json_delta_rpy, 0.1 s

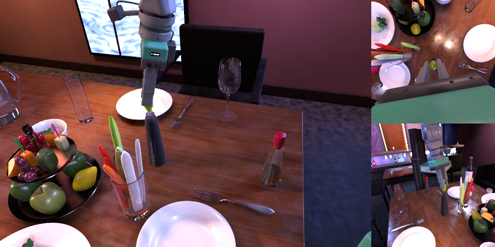R 337 -550 962, 23 -7 -97, -31 -95 0, 22. Camera 475 -40 1289, -32 -71 -62, -89 45 -5

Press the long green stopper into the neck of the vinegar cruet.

{"arm": {"position": {"x": 0.2, "y": 0.2, "z": -1.8}, "grip": 0.12}}
